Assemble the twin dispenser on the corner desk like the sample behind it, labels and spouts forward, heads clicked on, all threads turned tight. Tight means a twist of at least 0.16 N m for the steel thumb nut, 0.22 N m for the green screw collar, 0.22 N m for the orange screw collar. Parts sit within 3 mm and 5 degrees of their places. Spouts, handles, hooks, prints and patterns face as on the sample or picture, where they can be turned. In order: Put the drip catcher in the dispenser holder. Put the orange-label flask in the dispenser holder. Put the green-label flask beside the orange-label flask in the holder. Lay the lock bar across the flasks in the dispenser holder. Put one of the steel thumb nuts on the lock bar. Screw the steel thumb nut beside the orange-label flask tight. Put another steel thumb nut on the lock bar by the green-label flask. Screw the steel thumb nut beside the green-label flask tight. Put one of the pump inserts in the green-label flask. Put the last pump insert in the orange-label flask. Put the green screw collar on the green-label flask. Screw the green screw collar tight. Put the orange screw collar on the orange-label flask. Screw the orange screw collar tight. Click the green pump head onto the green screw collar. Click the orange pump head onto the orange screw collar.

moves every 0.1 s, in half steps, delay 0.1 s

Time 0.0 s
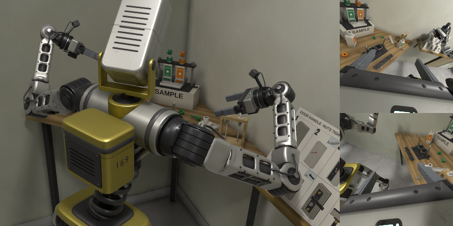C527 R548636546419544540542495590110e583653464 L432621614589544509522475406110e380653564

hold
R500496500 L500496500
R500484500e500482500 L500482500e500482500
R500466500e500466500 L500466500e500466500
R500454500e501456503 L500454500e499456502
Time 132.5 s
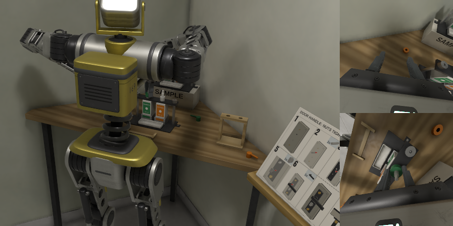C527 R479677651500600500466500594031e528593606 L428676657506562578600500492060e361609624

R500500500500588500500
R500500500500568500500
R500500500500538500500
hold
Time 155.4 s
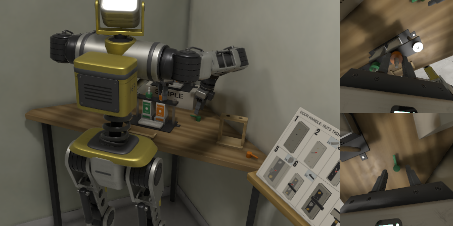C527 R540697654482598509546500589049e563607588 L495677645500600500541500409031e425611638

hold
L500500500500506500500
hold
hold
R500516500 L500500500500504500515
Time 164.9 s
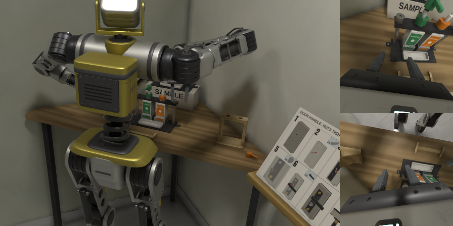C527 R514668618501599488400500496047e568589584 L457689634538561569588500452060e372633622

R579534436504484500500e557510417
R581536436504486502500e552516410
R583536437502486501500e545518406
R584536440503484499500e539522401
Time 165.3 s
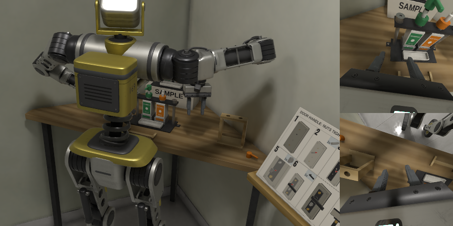C527 R534676602501600492401499483047e581591565 L457689634538562569588500452060e372633622

R584536443503484499500e534530393
R585538446504484500500e520534389
R589538447504484500500e511526393
R591536451503484499500
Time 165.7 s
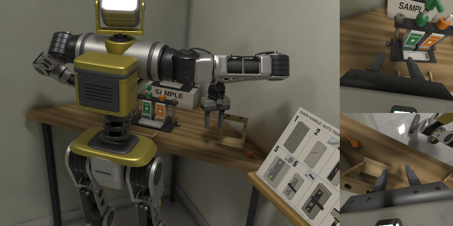C527 R550683591501600494404500472047e588597542 L457689634538562569588500452060e372632621

R593536456503482499500
R592538458504482502500
R594536464504482502500
R593534470504482500500
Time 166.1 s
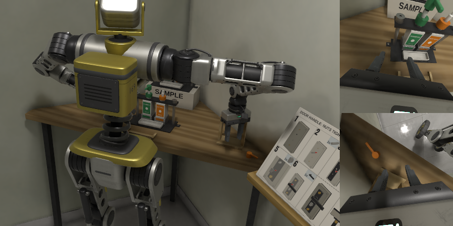C527 R573692580501600498409500459047e588600524 L457688634538561569588500452060e372633622

R576526479504484500500
R556518489502488501500
R530510498
hold
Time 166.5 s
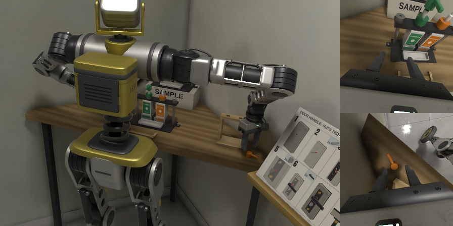C527 R588698576500600500414500450047e587600518 L457689634538561569588501452060e372633622

R500500500
hold
R500502500
R499514502
R498528504
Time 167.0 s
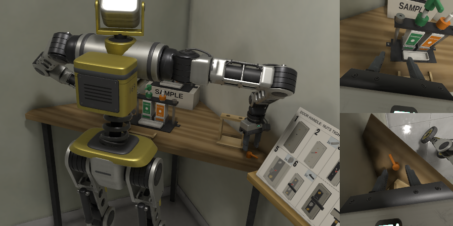C527 R588698576500600500414500450047e587600518 L457689634538561569588500452060e372633622

R500534504
R501534503
R500530500
R500524500502500501500
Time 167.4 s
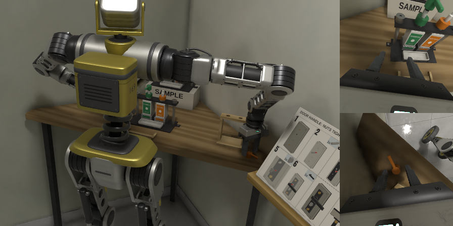C527 R588706577500600499414500450047e588602524 L457689634538562569588500452060e372633622

R500514500
hold
hold
R502500501500500500460
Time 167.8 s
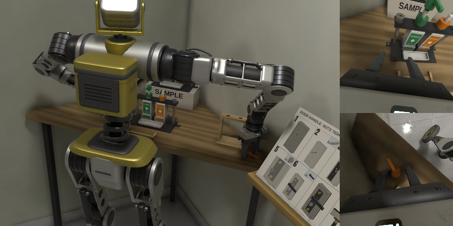C527 R588708577500600500414500450047e588602526 L457689634538561569588500452060e372633622

R502500501500500500460
R500502500500500500461
hold
hold
hold
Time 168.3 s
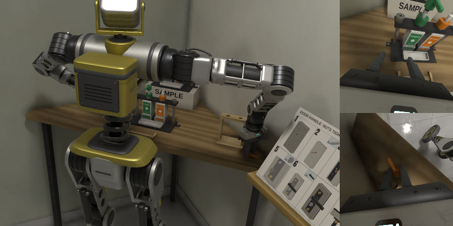C527 R588708577500600500414500450021e588602526 L457689634538561569588500452060e372633622

R500484500
R497466501500504500500
R489450503500512500500
R474444507500520500500
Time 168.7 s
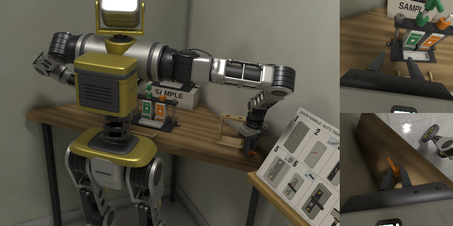C527 R588703577500600500412500452021e588602523 L457689634538562569588500452060e372633622

R450440517500526500500
R431438527500528500500
R420442532500528500500
R415448537500526500500
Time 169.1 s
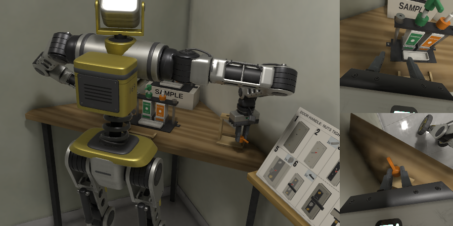C527 R576690582500600501405501470021e587600519 L457689634538561569588501452060e372633622

R412454542499524502500
R410458545499524502500
R412462546500522500500
R413464549500522500500
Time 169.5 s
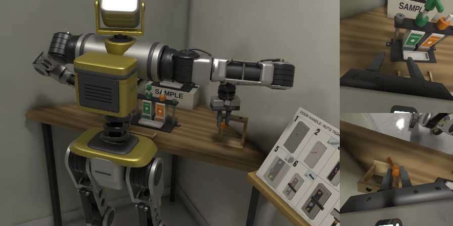C527 R556680591500600500401500487021e588600529 L457689634538561569588501452060e372633622

R414464552499522502500e493492596
R415466554501522503500e486486599
R416468557502522501500
R416470560500522500500
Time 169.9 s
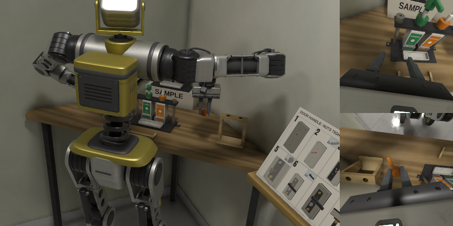C527 R538672602500600501400500503021e587598549 L457689634538562569588500452060e372633622

R419470564500522500500
R420474566501524503500
R422474570501524503500
R426476572500524500500e439490585
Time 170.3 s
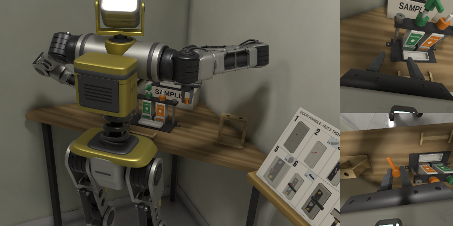C527 R520666616500600500402500521021e578596571 L457689634538561569588501452060e372633622

R429476575500524500500e433488580
R431476579502526501500e431490570
R437480577502526501500e432496561
R443482574502524501500e431498554
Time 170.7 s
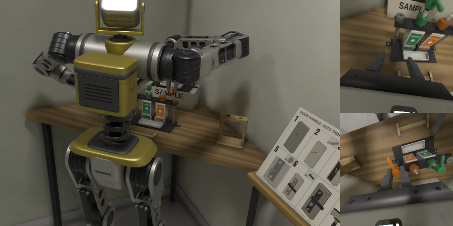C527 R506661631500600500407500537021e563594589 L457689634538562569588500452060e372633622

R457486561502520501500e443496540
R472492544500514500500
R488496523503508499500
R496498507
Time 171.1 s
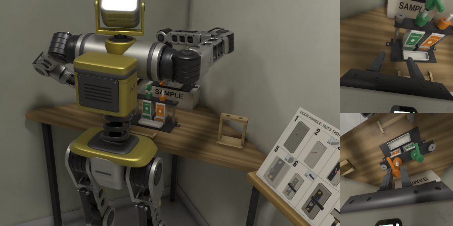C527 R496658644500600500414500551021e551594598 L457689634538562569588500452060e372633622

R500500500500500500500
hold
R500500500
R500502500
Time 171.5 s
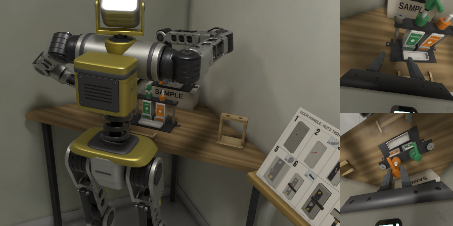C527 R495658645500600500414500552021e550594598 L457689634538562569588500452060e372633622

R503512499
R503524499500502500500
R502528501
R500528500
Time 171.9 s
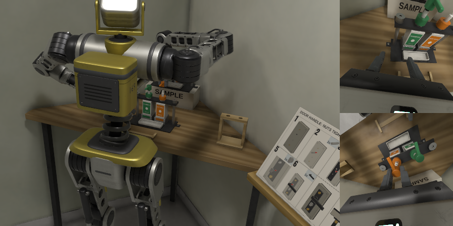C527 R496661645500600500415500552021e550595598 L457689634538561569588500452060e372633622

R500522500
R500516500
R500512500
R500510500
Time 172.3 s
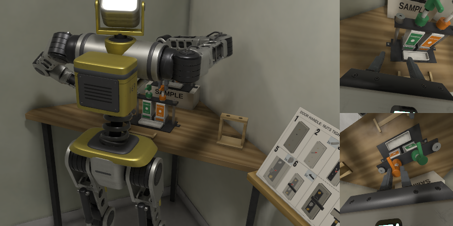C527 R496666645500600500415500552021e550598598 L457689634538562569588500452060e372633622

R500506500
hold
hold
R500506500
R499512502
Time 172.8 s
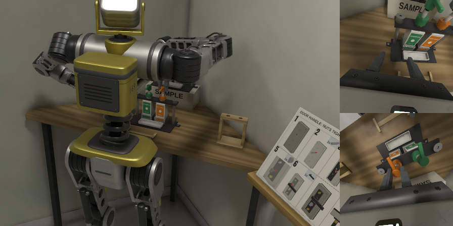C527 R496667645500600500415500552021e550599598 L457689634538562569588500452060e372633622

R499516502
R500520500
R500526500
R501532498
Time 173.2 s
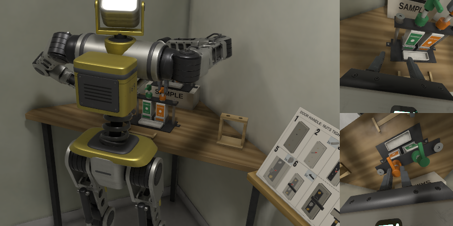C527 R496668645500600501415500553021e549600598 L457688634538561569588501452060e372632622

R501538498
R503542499
R503534499
R503526499
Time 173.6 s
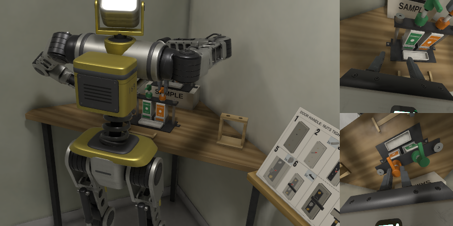C527 R496668645500600501415500553021e549600599 L457688633538561569588501452060e372633621

R501524498
hold
hold
hold
R501512498
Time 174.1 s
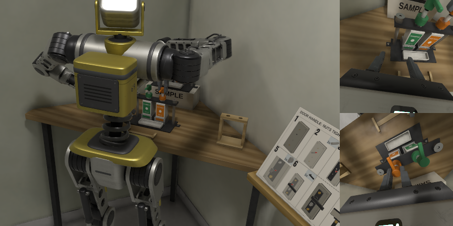C527 R496668645500600501415500553021e549600599 L457688633538561569588501452060e372633622

R501502498500500500517
R500500500
hold
hold
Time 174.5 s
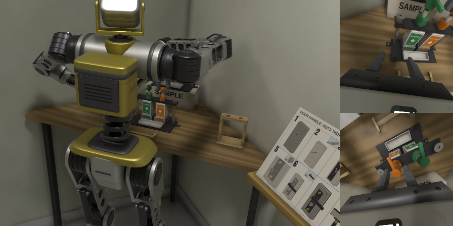C527 R496668645500600501415500553038e549600598 L457689634538562569588500452060e372633622

R500496500
R500480500e503482499
R501462498e504470497
R502456488500500500503e510470494
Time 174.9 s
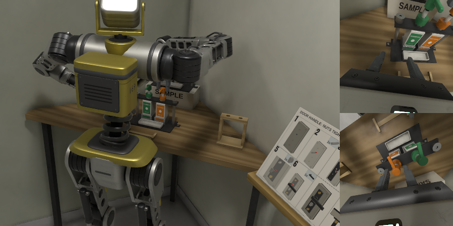C527 R496665645500600501415500552038e549598598 L457689634538562569588500452060e372633622

R505458473e520478488
R510466447e534480477
R512472425
R514476413
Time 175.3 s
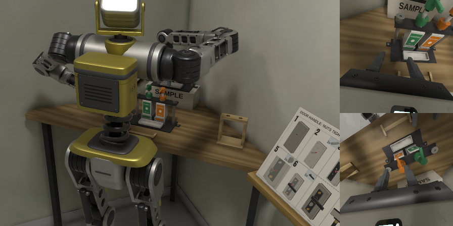C527 R497657636500600501415500552041e554593595 L457689634538562569588500452060e372633622

R514474413
R511478429
R508482450
R504490475
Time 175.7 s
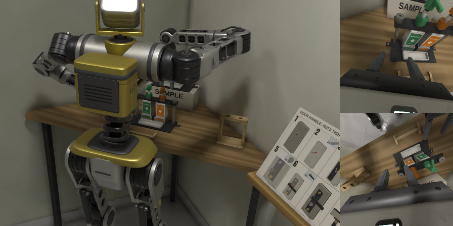C527 R500652620500600501415499552041e564590588 L457688634538561569588500452060e372633622

hold
R500500500
hold
hold
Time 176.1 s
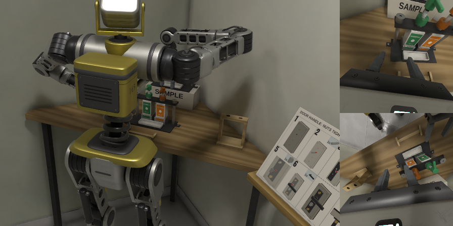C527 R500651618500600501415500552041e565589586 L457689634538561569588500452060e372633622

hold
hold
hold
hold
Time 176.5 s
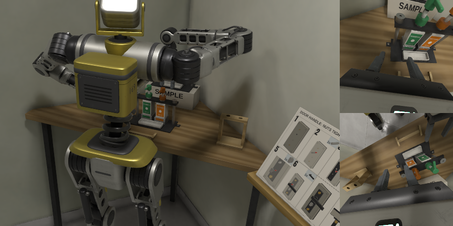C527 R500651618500600501415500552041e565589587 L457689634538561569588500452060e372633622

done
